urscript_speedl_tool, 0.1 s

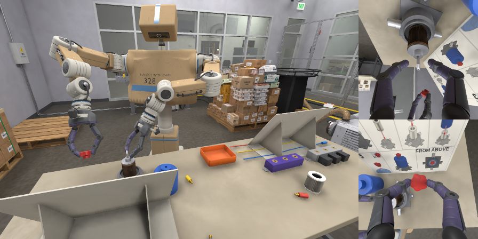R -325 318 483, 18 85 -49, -98 10 -18, 29, tips 0 -22 145, 0 23 145. L -211 386 589, -48 81 -34, 59 0 -81, 41, tips 0 29 146, 0 -28 147. Base. Camera 540, 0 37 93, 100 0 0

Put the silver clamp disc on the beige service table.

speedl(in_tool([0.000, 0.000, 0.000, 0.00, 0.00, 0.00]), a=5) # right
rq_move(226) # right
set_thumb([0.000, 0.000, 0.000]) # right
set_index([0.000, 0.000, 0.000]) # right
speedl(in_tool([0.010, -0.001, 0.065, 0.00, 0.00, 0.00]), a=5) # left
rq_move(172) # left
set_thumb([0.000, 0.000, 0.000]) # left
set_index([0.000, 0.000, 0.000]) # left
set_base([0.000, 0.000, 0.00])
